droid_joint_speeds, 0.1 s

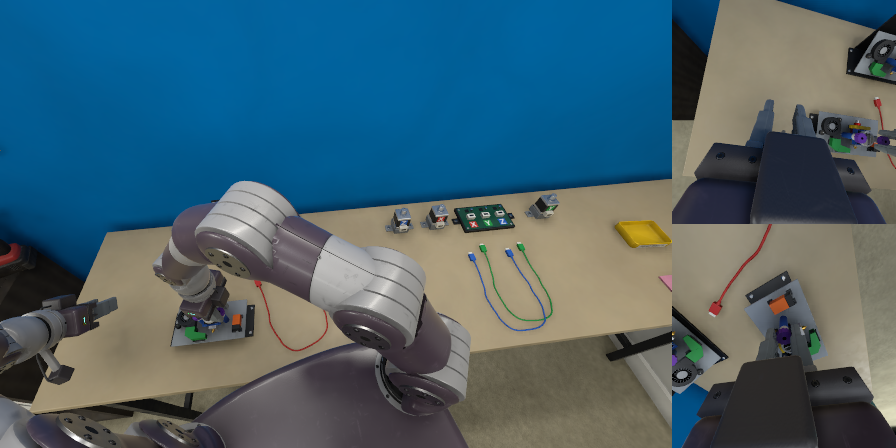R joints -48 34 25 83 1 38 168, 353 138 93, -1 0 -100, -86 52 1, 21. L joints 42 0 57 93 77 34 -124, 430 361 152, 60 -19 -78, -26 -97 4, 29. Torso joints 781. Base. Camera 11 -25 769, 57 -22 -79, -37 -93 0

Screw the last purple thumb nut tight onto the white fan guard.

[-0.01, -0.01, 0.00, 0.00, 0.00, 0.01, -0.01, 0.80, 0.00, 0.00, 0.00, 0.00, 0.00, 0.00, 0.00, 0.69, 0.000, 0.000, 0.000, 0.00]
